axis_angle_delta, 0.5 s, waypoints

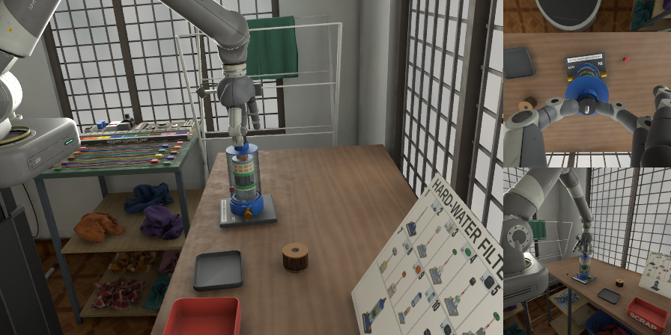R 574 237 1059, 0 0 -100, -7 100 0, 25, tips 0 -25 157, 30 116 164, 0 23 159, -30 115 164. Base. Camera 844 -839 1437, -21 90 -38, 98 19 -8

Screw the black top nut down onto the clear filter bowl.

position: 0.0 0.0 0.1; rotation: 0.00 0.00 -1.00 62.8; gripper: 0.9; thumb: 0.0 0.8 -0.3; index: 0.0 -1.6 1.0; middle: 0.0 -1.3 -0.5; ring: 0.0 -1.6 1.0
base: 0.0 0.0 0.0
